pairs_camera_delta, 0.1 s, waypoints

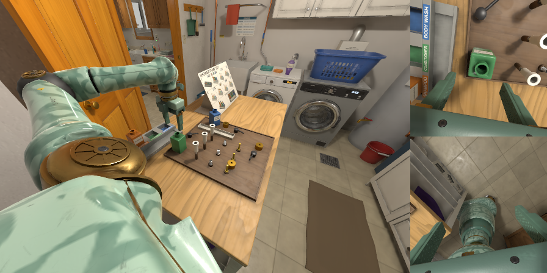R 355 164 163, 0 78 63, 57 52 -64, 110. L -134 -53 584, 0 77 64, 80 38 -45, 70. Base. Head 55 39. Camera 490, 0 -78 -63

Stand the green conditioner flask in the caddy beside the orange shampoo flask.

R: position x=+0 y=+0 z=+0 | L: position x=+10 y=+22 z=+17 rotation rx=-0.3 ry=-3.7 rz=-2.7 | base forward=+0 left=-1 turn_left=+0.0 | head pan=-0.4 tilt=+0.0
